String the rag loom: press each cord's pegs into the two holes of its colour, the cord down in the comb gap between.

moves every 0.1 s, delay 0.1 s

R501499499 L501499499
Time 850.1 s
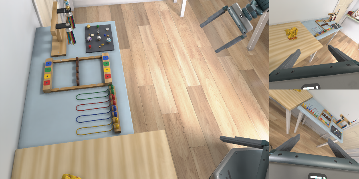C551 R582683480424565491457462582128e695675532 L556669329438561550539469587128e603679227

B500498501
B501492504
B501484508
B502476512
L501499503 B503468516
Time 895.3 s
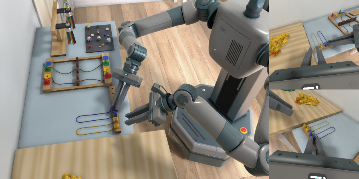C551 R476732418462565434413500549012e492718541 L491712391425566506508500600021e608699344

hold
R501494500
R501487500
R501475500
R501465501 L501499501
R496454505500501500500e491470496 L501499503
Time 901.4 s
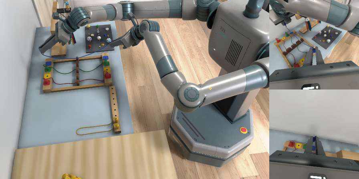C551 R384711489422561484480500598012e488699560 L471711501435565539552500585013e553695404

R504532502e504515507 L482532503
R507524502 L474524505
R507516503 L472516505
R507510502 L476510504
R505504501500500499500
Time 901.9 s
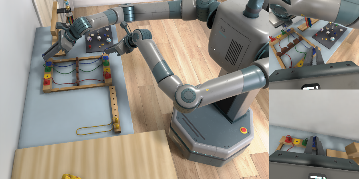C551 R385722490422560484480500598012e490704564 L461722503436566540552500585013e552700409

L494501501
L499499500
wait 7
L502498499
hold
hold
hold
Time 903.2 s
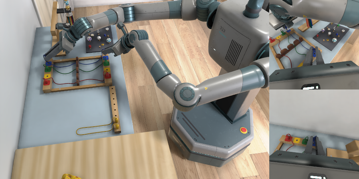C551 R386722490422561484480500598012e490704564 L460722503435565539552500585013e552700410

R504492500
R508486500
R515478499
R521474496
R522476494
R520481494
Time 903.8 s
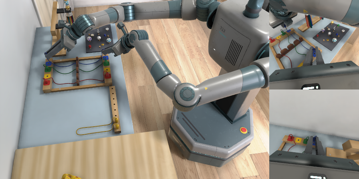C551 R391715489422561484480500598012e490702565 L460722503435565539552500585013e552700410

R514489495
hold
hold
hold
R501498500
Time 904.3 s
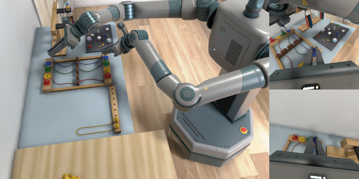C551 R394713488422561484480500598012e490701565 L460722503435565539552500585013e552700410

hold
R498498500500503501500
R494499501500508501500
R488501501500514500500
R483503502500519500500
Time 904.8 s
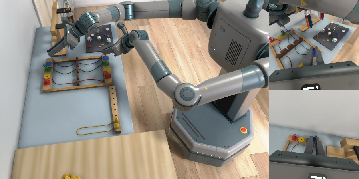C551 R393713488422561488485500599012e489701562 L460722503435565539552500585013e552700410

R480507503500522500500e494494459
R481514506500521501500e495494464
R486519506501517501500e497492475
R494521505500511501500e497493486 L501499500
R500517502500506500500e499495495
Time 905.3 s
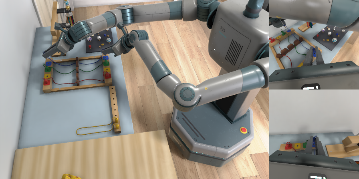C551 R385718490421561509511500599012e487698550 L460722503435565539552500585013e552700410

R503510500500503500500e500497498
hold
hold
hold
hold
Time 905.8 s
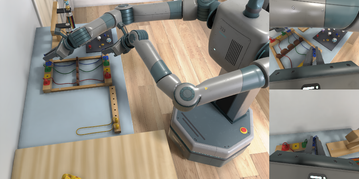C551 R385722490422561512515500599012e487697550 L460722503435565539552500585013e552700410

R502502501 L501503499
R503506502 L500506499
R503508502 L500508498
R502507501 L500508499
R502506500 L501507499
R502507500 L501508499
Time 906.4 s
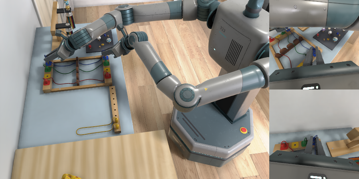C551 R386725491422561512515500599012e487699551 L459725503435565539552500585013e552702410

R502510500 L501510499
R501513500 L501514500
R502522501 L502521499
R502531501 L502527499
R502533501 L502526498
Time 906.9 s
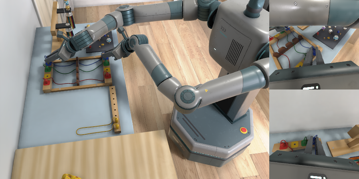C551 R386726491419558512515501599012e488701552 L459728503434564540552501585013e553705410

hold
hold
R500518502 L502518499
R499507501 L501507500
R499498501 L500497500
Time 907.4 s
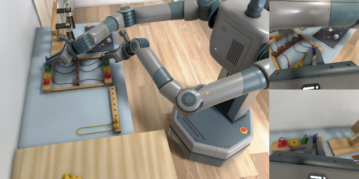C551 R387730491419558512515501599013e488703552 L459730503433562541552501585013e554707409

R498496500 L500494500
R499495500
hold
hold
hold
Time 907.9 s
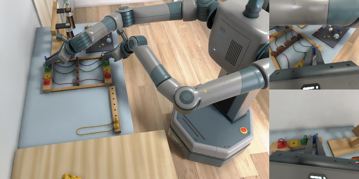C551 R386729491422561512515500599013e487701551 L459730503436566539552500585013e553705410

hold
hold
hold
R502498500
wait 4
R502499500
R502501500
R501503500
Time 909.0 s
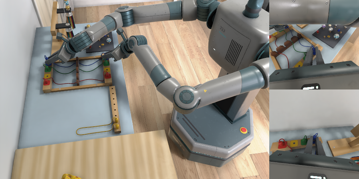C551 R386729491422561512515500599013e487701551 L459730503436566539552500585013e553704410

R501505500
R501504500
R502502500
hold
hold
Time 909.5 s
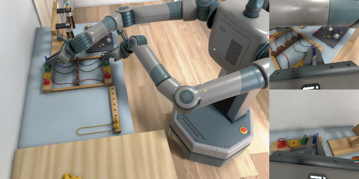C551 R386730491421560512515500599013e488702552 L459730503436566539552500585013e553704410

R502502500500500499509
R502501500
R502497500500500499509
R502492500500500499509
R502488500500500500509
R502485500500500500509
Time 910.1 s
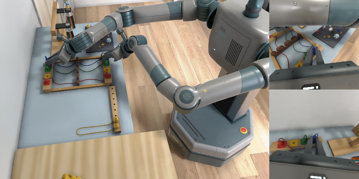C551 R386729491422561512515500599013e487701551 L459730503436566539552500585013e553704410

R502487500
R502491500500500500509
hold
hold
hold
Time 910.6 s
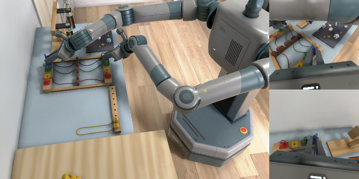C551 R386726491422561512515500599013e487699551 L459730503436566539552500585013e553704410

R502502500500500501490 L501495500501500502510
R502506500 L501496500501500502508
R502507500 L501497500
hold
hold
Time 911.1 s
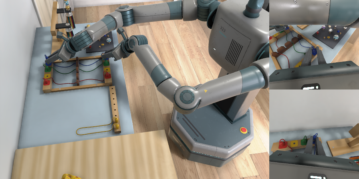C551 R386728491421561512515500599013e487701552 L459729503435565540552500585021e553705410

hold
hold
R501498499
R500499499
R500500499
R501501499
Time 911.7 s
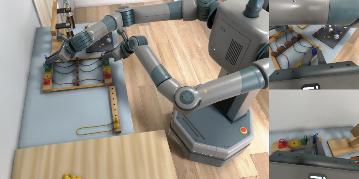C551 R386728491421561512515500599013e487701551 L459730503435565540552500585021e553705410

R501503500
R501504500
R501506500
R502507500
hold
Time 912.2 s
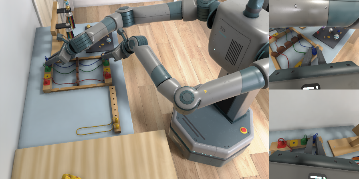C551 R386730491421560512515500599013e488702551 L459730503435565540552500585021e553705410

hold
R502504500
hold
hold
R501499500500500500500
hold
hold
hold
R501498500
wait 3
R501498500500500500510
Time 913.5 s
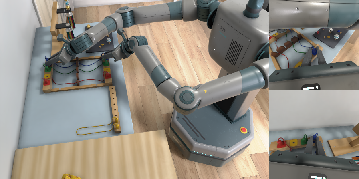C551 R386730491421560512515500599013e488702552 L459730503435565540552500585021e553705410

R501498500500500500508
hold
hold
hold
R502496499
R502493499500500499500
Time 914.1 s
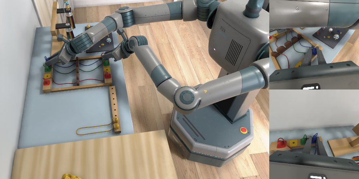C551 R386730491421560512515500599021e488702552 L459730503435565540552500585021e553705410

R501489499
R499486500
R499488500
hold
hold
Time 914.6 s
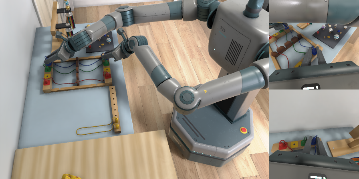C551 R385727491422561512515500599021e487700551 L459730503435565540552500585021e553705410

hold
R502498500500500500479
hold
hold
hold
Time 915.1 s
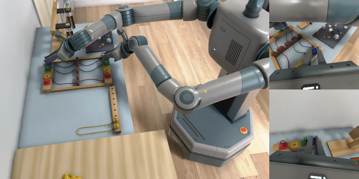C551 R385727491422561512515500599013e487700551 L459730503435565540552500585021e553705410

hold
R501495499
R501489499
R500483501
R499480505
R499486507
R499495507
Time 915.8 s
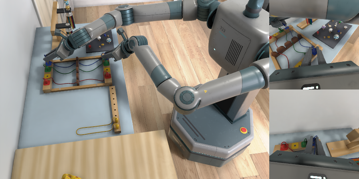C551 R385722492422561512515500599013e487697551 L459730503435565540552500585021e553705410

R501504505
R502509502
R503508498
R504504493
R503501492
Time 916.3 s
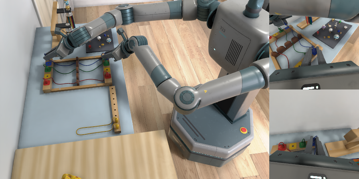C551 R385724493422561512515500599013e487699552 L459730503435565540552500585021e553705410

R503499493
hold
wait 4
R501499500
R501500500
R501503500
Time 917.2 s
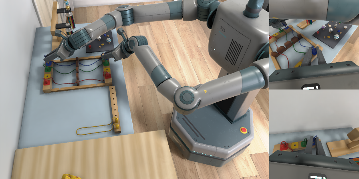C551 R385725491422561512515500599013e487699551 L459730503435565540552500585021e553705410

R501505500
R501507500
R501507500
R502506500
hold
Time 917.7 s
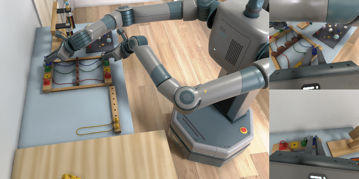C551 R385727491421561512515500599013e487700551 L459730503435565540552500585021e553705410

hold
hold
R501509500
R502515500
R502520501
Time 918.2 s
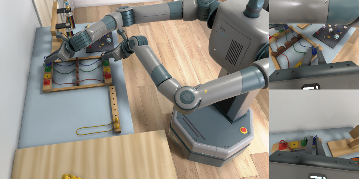C551 R385728491421560512515500599013e487701551 L459730503435565540552500585021e553705410

R503524501e501506501
R503524501
hold
hold
R502516501
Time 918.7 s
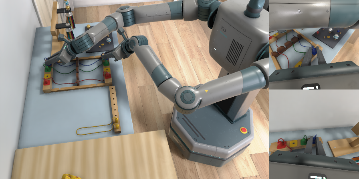C551 R385730491419558512515501599013e488702552 L459730503435565540552500585021e553705410

R502506500e498493495
R501496500e497488494
R501494499e498488496
hold
hold
